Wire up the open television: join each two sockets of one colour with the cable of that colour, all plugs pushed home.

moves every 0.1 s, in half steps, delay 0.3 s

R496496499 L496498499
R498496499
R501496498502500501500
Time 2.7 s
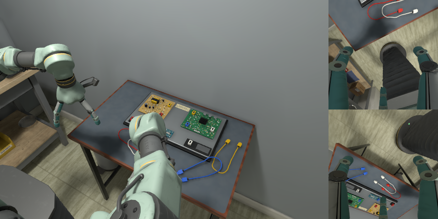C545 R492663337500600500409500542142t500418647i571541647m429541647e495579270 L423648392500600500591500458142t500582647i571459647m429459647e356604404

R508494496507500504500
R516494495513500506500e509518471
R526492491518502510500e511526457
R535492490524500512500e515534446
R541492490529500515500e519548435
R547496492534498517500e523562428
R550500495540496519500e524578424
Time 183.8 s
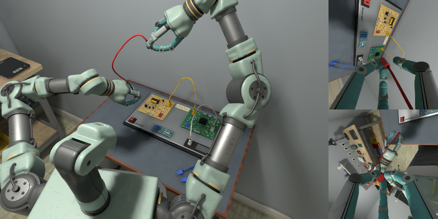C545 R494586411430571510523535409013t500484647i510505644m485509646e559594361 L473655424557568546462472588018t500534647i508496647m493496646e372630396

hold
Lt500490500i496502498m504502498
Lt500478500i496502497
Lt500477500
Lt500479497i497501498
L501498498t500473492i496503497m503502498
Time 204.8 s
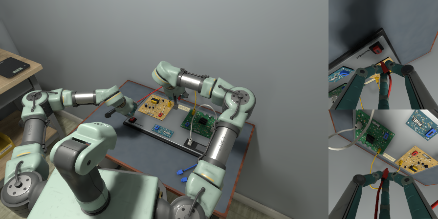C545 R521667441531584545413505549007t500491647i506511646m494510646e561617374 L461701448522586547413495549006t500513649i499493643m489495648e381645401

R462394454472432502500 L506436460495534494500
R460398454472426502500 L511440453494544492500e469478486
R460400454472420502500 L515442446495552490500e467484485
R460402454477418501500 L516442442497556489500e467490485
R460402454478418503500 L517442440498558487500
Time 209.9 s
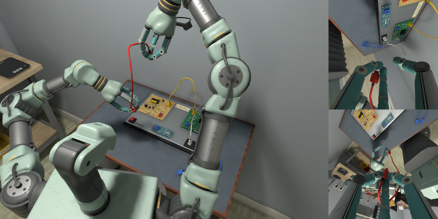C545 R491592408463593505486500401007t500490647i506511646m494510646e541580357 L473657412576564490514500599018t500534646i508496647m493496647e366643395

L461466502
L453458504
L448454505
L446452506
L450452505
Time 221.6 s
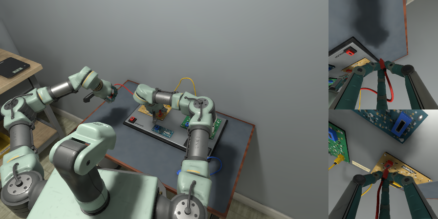C545 R498705456529584546413504549007t500490647i506511646m494510646e538641388 L436686461522584549410498544006t500511647i507491646m495491646e365649394

R501510496
R501510496
R501514496
R501516496
R501520496
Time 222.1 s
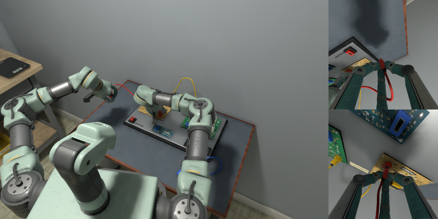C545 R498707456529584546413503549007t500490647i506511646m494510646e537643388 L436686461522584549410498544006t500511647i507491646m495491646e365649394

R501524496 L503496499
R501528496
R501534496
R500538494
R500536494
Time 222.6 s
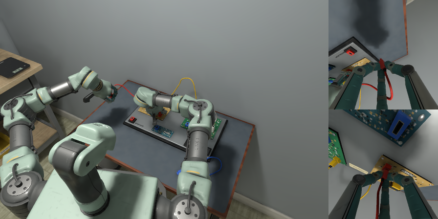C545 R498709456529584547413503549006t500490646i506510646m494510646e537644388 L436685460522584549410498543006t500511647i507491646m495491646e365649394

hold
hold
R501526496t500510497m505487496
R501516496t500515495m507481493
R503506497t500521492m510476490
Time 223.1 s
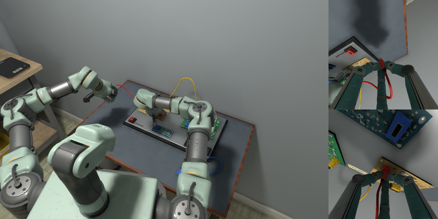C545 R498710456529583548413502549006t500490646i505510645m493510646e537646389 L437685460522584549410498543006t500511647i507491646m495491646e366649394

R509490499t500530486m514475487
R511488497497500501500t500536479m515476485
Rt500540471m517475481
hold
hold
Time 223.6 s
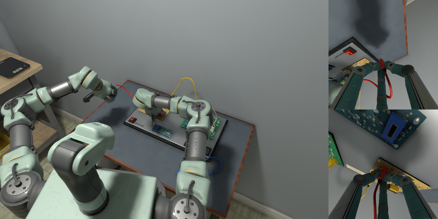C545 R497711456529584546413503549005t500485650i502506643m491505647e537646389 L436686461522584549410498543006t500511647i507491646m495491646e366649394

hold
Rt500502496i507498502m498500499
Rt500493496i518505504m490504499
Rt500486495i526509503m483508498
Rt500485495i526509502m482508498
Rt500491499i524506501m485507498
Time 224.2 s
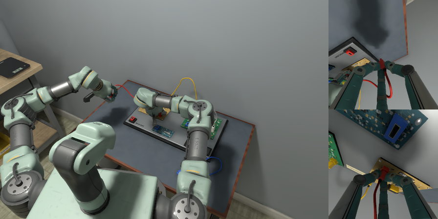C545 R498710456528584545413503548006t500486650i502507644m491506647e537646388 L436685461522584549410498544006t500511647i507491646m495491646e365649394

Rt500499501i521504502m490505499
Rt500502503i502500501m496502501
R501496498497500501500i497499502m502499502
R501488496492500504500t500501501i495499502m504498502
R501480498489500509500i495499501m506497501
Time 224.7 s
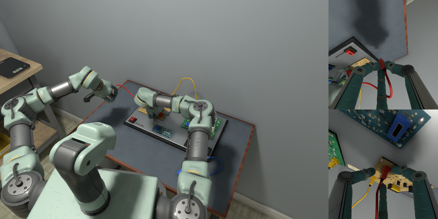C545 R499710456529584546413503549046t500472645i529515646m472516644e538645388 L437685461522584549410498544006t500511647i507491646m495491646e365649394

R501472496483498514500m505498501
R501464496477498518500m504498500
R499460496477498518500m503499500
R499460496481500515500m502499500
R499466496486500510500
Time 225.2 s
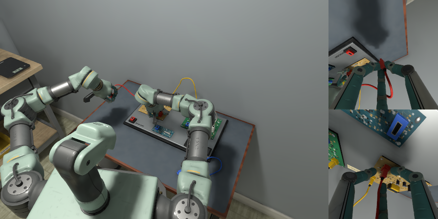C545 R498708456526587541413503549039t500474647i524514647m476514647e538644388 L436685461522584549410498543006t500511647i507491646m495491646e365649394

R499472496
R499482496m499500500
R501488496499500502500m498500500
Rm497500500
hold
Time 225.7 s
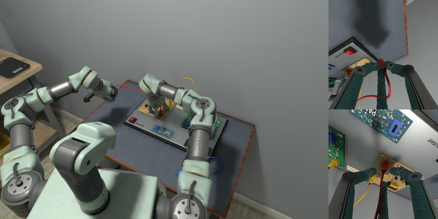C545 R498703455518593531412501548035t500474647i523513647m480513647e538641388 L437685461522584549410498544006t500511647i507491646m495491646e365649394

Rm497500500
hold
R501496498t500504500i495497500m503498500
R504504499t500512500i489494500m510494500
R506510502t500512500i489494499
R506512502t500507500i494497499m505497500
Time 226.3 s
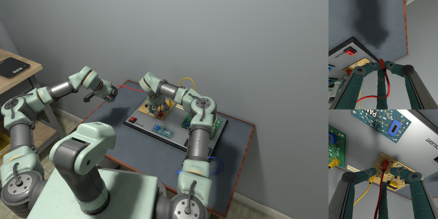C545 R498702455517594530412500548036t500474647i523513647m478512646e538641388 L437685461522584549410498544006t500511647i507491646m495491646e365649394

Rt500512494i484491491m515492492
Rt500503500i497498500m503498500
Rt500512494i486492491m515491491
Rt500524484i473484476m528484475
Rt500535470i462478454m539477453
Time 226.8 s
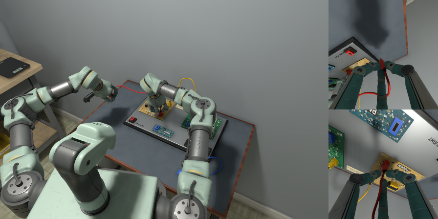C545 R498703456517594530412500548010t500487646i511507645m489507646e538642388 L437685461522584549410498544006t500511647i507491646m495491646e365649394

Rt500532474i465479461m535479461
Rt500530476i466479463m532481465
Rt500530477i466479464m531482466
hold
Rt500529478i467480465m531482467
hold
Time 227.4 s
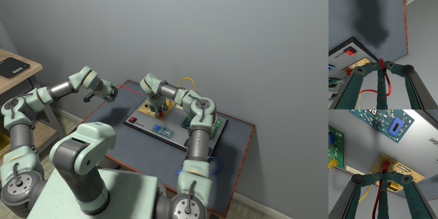C545 R498704456517594530412500548000t500492644i506505643m496502642e538642388 L437685461522584549410498544006t500511647i507491646m495491646e365649394

Ri467480466m531483468
Rt500528479m531483469
Ri468481467
Rt500527480i469482469m530484471
R503500497
R503504497t500526481i470483470m529484472
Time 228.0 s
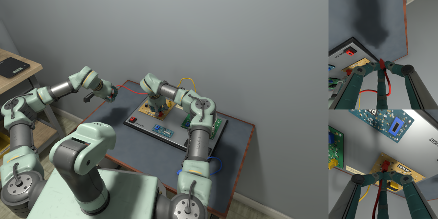C545 R498704456517594530412500548000t500492644i506503643m495501642e538642388 L437685461522584549410498544006t500511647i507491646m495491646e365649394

R503510497i470483471m528485473
R501516496
R501522496
R501526496
R503530499
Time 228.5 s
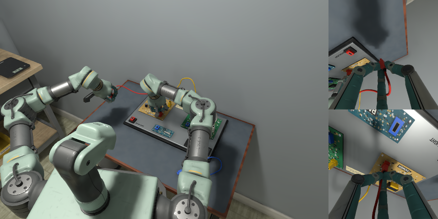C545 R498704456517594530412500548000t500492644i506504643m496502642e538642388 L437685461522584549410498544006t500511647i507491646m495491646e365649394

R504530499t500526482i471483472m528485474
R504528499t500522485i474485477m525487479
Rt500519488i478487482m521489484
Rt500515492i482489487m517491489
Rt500494503i506503504m493505505
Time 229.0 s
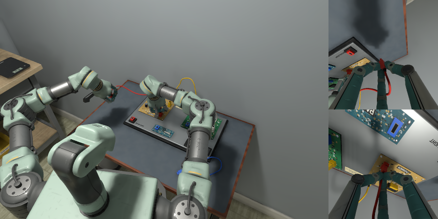C545 R498705456517594531412500548000t500492644i505504643m495502641e538644388 L436685460522584549410498543006t500511647i507491646m495491646e365649394

Rt500499501i499499500m500501502
hold
Rt500503499
Rt500504498i499500501m505498498
Rt500505498i498499501m506497497
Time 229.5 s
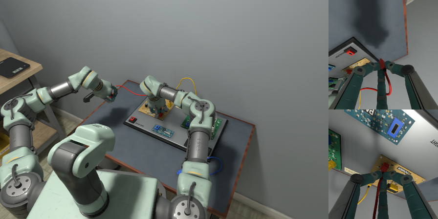C545 R498706456517594531412500548002t500488646i505503642m492504644e538644388 L436685460522584549410498543006t500511647i507491646m495491646e366649394

Rt500506497i497498500m507496496
R508510501t500504498i499499501m505497497
R508502501t500497500i507504503m497502500
R508492501t500489501i515509505m489507501
R506482500t500486501i518510505m486508502
R504476499i520511506m487507502
R501478496i520511505m490505501
R499482496i518510504m493504500
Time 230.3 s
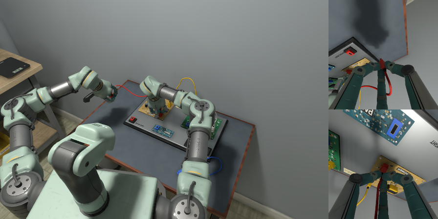C545 R498707456517594530412500548007t500485646i506503641m489506645e538644388 L436685461522584549410498544006t500511647i507491646m495491646e366649394

Ri504502501m494503500
Ri497498500
Rm497501500
Ri496498499m498500500
Rm499499500
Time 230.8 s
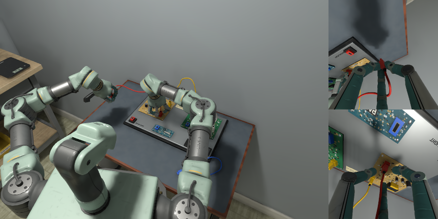C545 R498704456517594530412500548042t500474646i528516647m476514646e538642388 L437685461522584549410498544006t500511647i507491646m495491646e365649394

hold
Rm500498501
hold
R501492496m500499500
R500486494m500499500
R499476491497500503500m500499500
R495466484492500504500
R489456475487500507500
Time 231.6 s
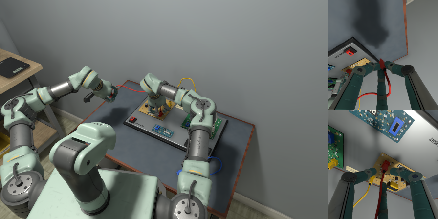C545 R498704456517594530412500548037t500474646i523513646m476513647e538642388 L437685461522584549410498544006t500511647i507491646m495491646e365649394

R482452463482500511500m499500500
R478450451477500514500
R474450442471500518500
R476444438469500518500
R480434437469500518500m499501500
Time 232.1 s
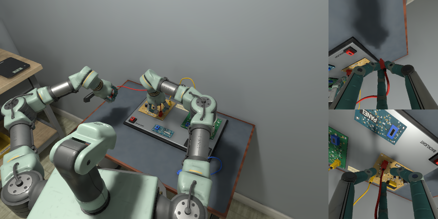C545 R497699453514596525412501548036t500474646i523513646m478512647e538639388 L437685461522584549410498544006t500511647i507491646m495491646e365649394

R491416443472500514500
R503396451479500512500
R513378460485500508500
R520366464m501500500
R527368469
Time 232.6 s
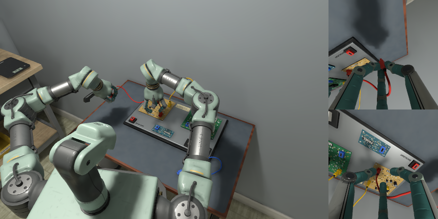C545 R492688442504600507412500548037t500474646i523513646m477513647e539632387 L437685461522584549410498544006t500511647i507491646m495491646e365649394

R530380472
R534404473 L506496494
R536430474 L516498490e509496505
R539454475 L533498481
R541474475 L553498473
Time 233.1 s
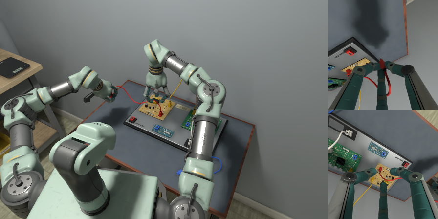C545 R495665436500600500412500548036t500474646i523513646m478513647e541617382 L437685461522584549410498544006t500511647i507491646m495491646e365649394

R541488475 L573504460
R542496473 L589516453
R541498475 L594536448
R539498475 L589556451
R536498478 L572572458
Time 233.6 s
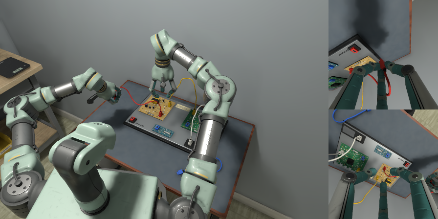C545 R502655431500600500412500548036t500474646i523513646m478513647e546611378 L443686458522584549410498544006t500511647i507491646m495491646e368648396

R531498481 L553580471
R524498483 L534576479
R517498486 L519562487
R511498491 L507542492
hold
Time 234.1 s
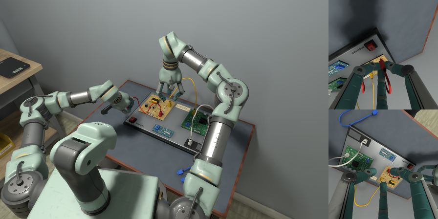C545 R510655427500600500412500548036t500474646i523513646m478513647e554611375 L458696450522584549410498543006t500511647i507491646m495491646e378653400

hold
R501498496 L501502498
hold
hold
hold
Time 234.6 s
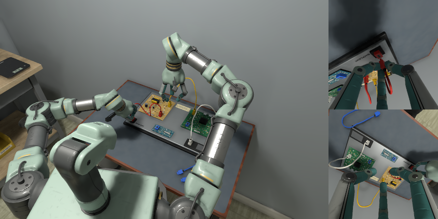C545 R512655426500600500412500548036t500474646i523513646m478513647e557611373 L461705448522584549410498543006t500511647i507491646m495491646e380659400

hold
L499496497
R497498497
hold
L498496499
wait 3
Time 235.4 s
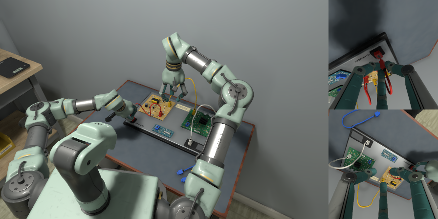C545 R512655426500600500412500548036t500474646i523513646m478513647e557611373 L461705448522584549410498544006t500511647i507491646m495491646e380659400

hold
L504500495501500498500
L507502492
L507504492
L504506493
L501506496
L501508496
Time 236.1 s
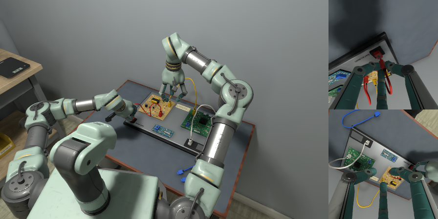C545 R512655426500600500412500548036t500474646i523513646m478513647e556611373 L461705448522584549410499543006t500511647i507491646m495491646e380660400

L501508498
L501510498
L499512497
L499516497
L499518496
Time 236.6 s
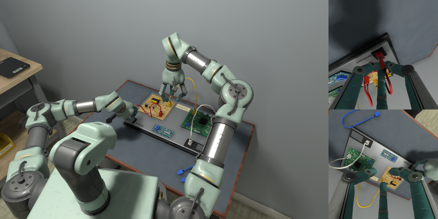C545 R512655426500600500412500548036t500474646i523513646m478513647e556611373 L461707448523584549410499544006t500511647i507491646m495491646e380661400

L499522496
L499528496
L497532495
L497536495
L497536495e501514498
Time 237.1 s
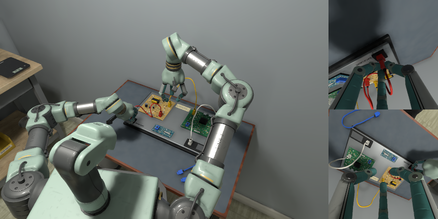C545 R512655426500600500412500548036t500474646i523513646m478513647e556611373 L461709448523584550410499543005t500511647i506492646m495491646e380663399

L497536495e501514498
L497534495
L497526495
L499516497493500502500
L499506497
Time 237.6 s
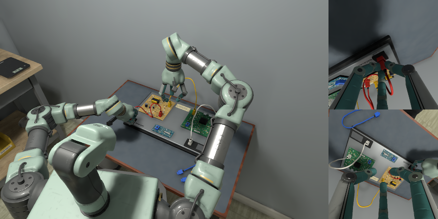C545 R512655426500600500412500548036t500474646i523513646m478513647e556611374 L461710448524583551410499544005t500512647i506492645m494492645e380664399

L499498497
L499496497
hold
hold
R499496496
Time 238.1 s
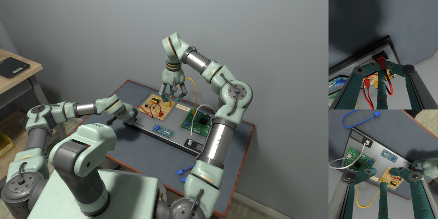C545 R512656426500600500412500548036t500474646i523513646m478513647e556611374 L461710448523584550410499544005t500512647i506492645m494492645e380663399

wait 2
Lt500496499i492514493m501503500
Lt500499500i499500500m501500500
Lt500501500i502499500m498499500
Lt500501499i503498500m497499499
Lt500502498i504499499m496499499
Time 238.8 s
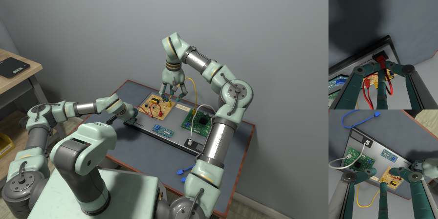C545 R512655426500600500412500548036t500474646i523513646m478513647e556611373 L461710448523584549410499544007t500513648i506492646m494491646e380662400

Lt500507499i508498500m492498500
L499494497t500512499i515496500m485496501
L497490495t500510500i517496501m483496501
L497482489497500501500i517496501m490498501
L495472484492500504500t500501500i507499501m497500500
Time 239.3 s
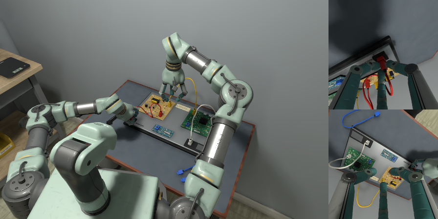C545 R512655426500600500412500548036t500474646i523513646m478513647e556611373 L461710448523584549410499544018t500518647i511489645m488488645e380662400

L490462474482500509500i499501500m501501500
L484456464473500512500
L479454453462500520500i496501500
L475454446453500523500
L474450443448500525500
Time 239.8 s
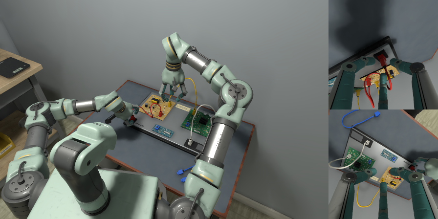C545 R512655426500600500412500548036t500474646i523513646m478513647e556611373 L460706445521587545410499544038t500526647i525486646m477486646e380659400

L473440445446500525500
L474424456453500523500
L477406466460500519500
L482384477473500512500
L483366486482500509500
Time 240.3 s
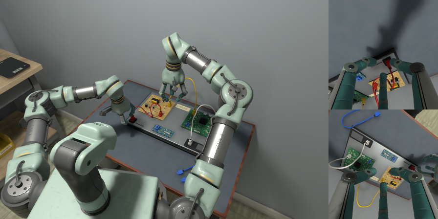C545 R512655426500600500412500548036t500474646i523513646m478513647e556611373 L455698435507598516410499544036t500526647i522487646m477487646e384647402

L485358493
L485356495495500503500
L487370496
L489388496
L493414496
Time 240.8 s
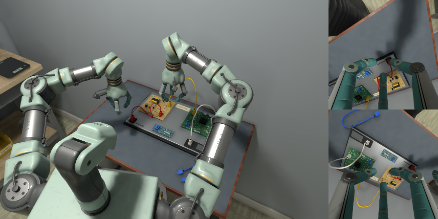C545 R512655426500600500412500548036t500474646i523513646m478513647e556611373 L451675431500600501410499544036t500526646i522487646m477487646e388629401

L495438496
L497462497
hold
hold
hold
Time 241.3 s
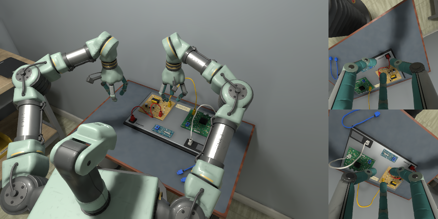C545 R512655426500600500412500548036t500474646i523513646m478513647e556611373 L450658431500600500410500544036t500526646i522487646m477487646e390615397

hold
B500499500
B497493500
B493481500
B488466500
B484453500
B481444499
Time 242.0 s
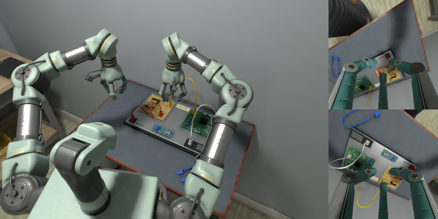C545 R512655426501600500412501548036t500474646i523513646m478513647e557611373 L449656431500600500410500544036t500526646i522487646m477487646e391613396

B479439499
B478438499
B479442500
B482450500
B487461500
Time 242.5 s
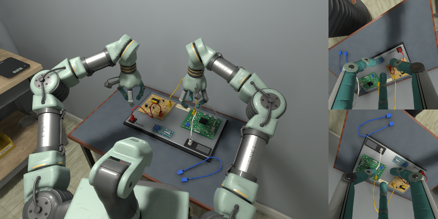C545 R535655414500600500412500548036t500474646i523513646m478513647e580611361 L473655419499600500410499544036t500526646i522487646m477487646e413613386

B491473499
hold
hold
hold
hold
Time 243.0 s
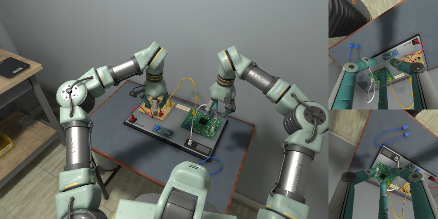C545 R557655403500600500412500548036t500474646i523513646m478513647e600611351 L495655408499600500410499544036t500526646i522487646m477487646e434613374

hold
hold
hold
hold
hold
